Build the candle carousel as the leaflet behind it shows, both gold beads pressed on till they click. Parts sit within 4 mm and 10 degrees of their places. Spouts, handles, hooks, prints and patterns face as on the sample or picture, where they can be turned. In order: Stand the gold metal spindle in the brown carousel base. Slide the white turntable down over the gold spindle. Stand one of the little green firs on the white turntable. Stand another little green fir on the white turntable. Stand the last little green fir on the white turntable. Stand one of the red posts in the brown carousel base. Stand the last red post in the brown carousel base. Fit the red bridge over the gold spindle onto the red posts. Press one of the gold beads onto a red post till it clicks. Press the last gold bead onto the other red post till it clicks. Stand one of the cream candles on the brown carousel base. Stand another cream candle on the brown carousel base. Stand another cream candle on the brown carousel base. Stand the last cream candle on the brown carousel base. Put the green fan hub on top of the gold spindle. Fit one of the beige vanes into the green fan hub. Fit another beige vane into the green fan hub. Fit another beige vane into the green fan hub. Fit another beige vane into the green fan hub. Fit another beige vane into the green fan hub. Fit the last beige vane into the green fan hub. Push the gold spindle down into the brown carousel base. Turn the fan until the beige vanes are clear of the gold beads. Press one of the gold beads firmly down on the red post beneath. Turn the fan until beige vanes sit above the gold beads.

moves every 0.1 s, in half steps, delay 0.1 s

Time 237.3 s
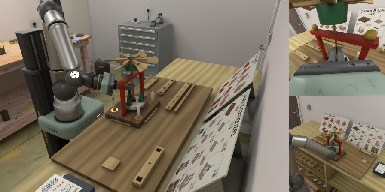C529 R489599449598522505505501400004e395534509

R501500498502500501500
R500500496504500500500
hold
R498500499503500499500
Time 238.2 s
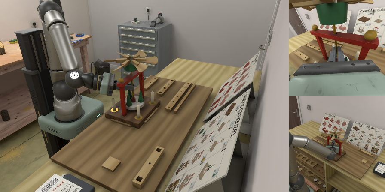C529 R489599448598521506506502400004e395534508

R501500503497500501500
hold
hold
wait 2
R501500498502500501510
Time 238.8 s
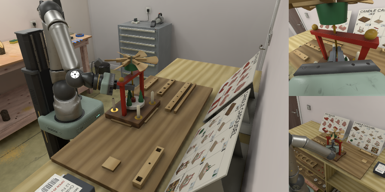C529 R489599449597522505505501400004e395534509

hold
R500500500500500500500
hold
hold
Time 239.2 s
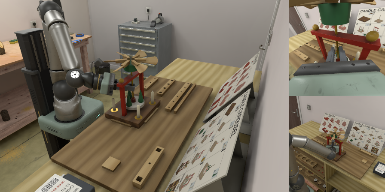C529 R489599449597522506505501400014e395534509

hold
hold
R490498498
R477498497
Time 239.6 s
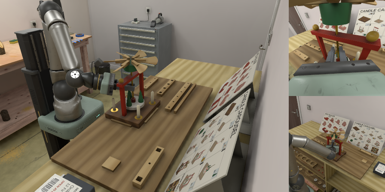C529 R489599449597522506506501400014e395534509

R460498497
R445496497
R432492498
R425490498499498502500
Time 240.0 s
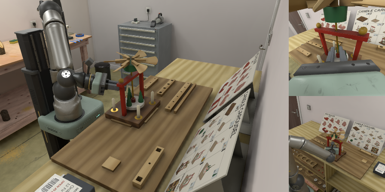C529 R479599448597522505505501400014e393534512

R425476493500498511500
R429458489500498522510
R440444489499498530500
R451436487498496536500e505508541
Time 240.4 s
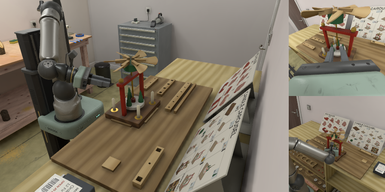C529 R463592446594532506506501400024e391535522

R462434487498496538500
R468434487498498538500
R478434491498498538500
R488436493498496538500
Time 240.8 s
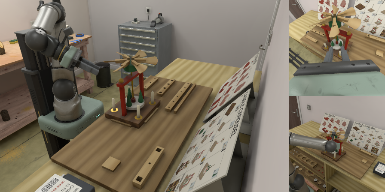C529 R454577444581558507508502400024e392536528

R499440493498498536500
R510444496498498536500
R526452500497498535500
R539460500496500537500
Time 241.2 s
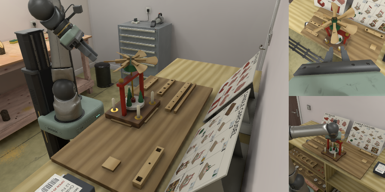C529 R455564443562578508509503400024e393535524

R549470502498502538500
R559478502498502536500
R565484505498502536500
R568490508498502536500
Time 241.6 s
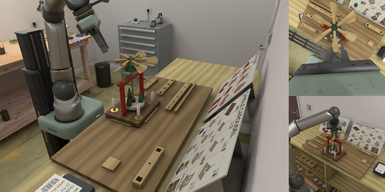C529 R466558443537593505507503400024e396534513

R569496511500504537500
R569500511498504536500
R559514509499504530500
R546530510499504523500
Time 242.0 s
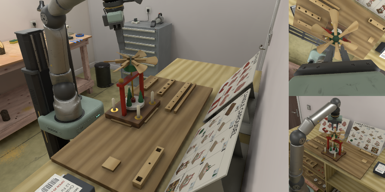C529 R479557445513599504504504400024e404535491

R525542508501502513500
R511544504500500504500
R500526500
R500510500
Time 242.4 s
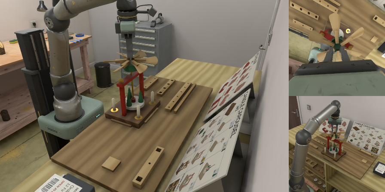C529 R486566447502600504502504400024e410537484

hold
hold
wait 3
R501502498
R501506498502502501500
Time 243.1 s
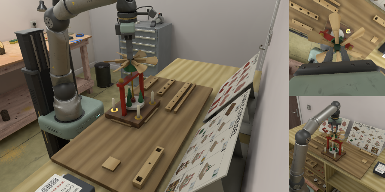C529 R486566447502600504502504400024e409537485

R501510498
R501510498
R499506502498500499500
R500504506496500500500
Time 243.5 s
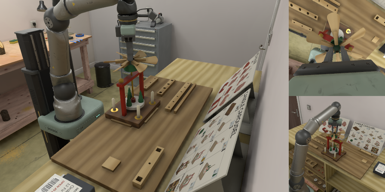C529 R486568446502600505501505400024e409537485

R501506509496500500500
R501510507
R500514504498500499500
R501516503
